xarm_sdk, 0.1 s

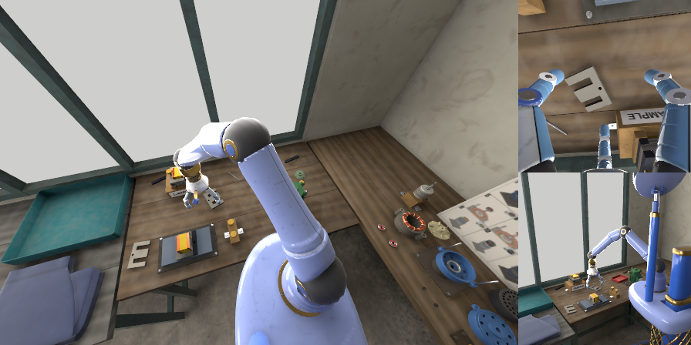R 435 347 66, -1 0 -100, 43 90 0, 127, tips 0 -72 146, 61 35 147, -62 36 147. Base. Camera 15 143 755, 61 -7 -79, -11 -99 0
arm.set_servo_cartesian([435.0, 347.4, 66.4, -179.8, -0.7, 154.4])
arm.set_gripper_position(758)
arm.move_thumb(0.0, -72.0, 146.4)
arm.move_index(61.5, 35.4, 146.5)
arm.move_middle(-61.6, 35.6, 146.7)
base.move(0.0, 0.0, 0.0)

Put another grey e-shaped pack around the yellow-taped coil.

arm.set_servo_cartesian([441.3, 348.0, 52.1, -180.5, -0.4, 149.5])
arm.set_gripper_position(760)
arm.move_thumb(0.0, -72.6, 147.1)
arm.move_index(61.7, 35.5, 146.3)
arm.move_middle(-61.7, 35.6, 146.7)
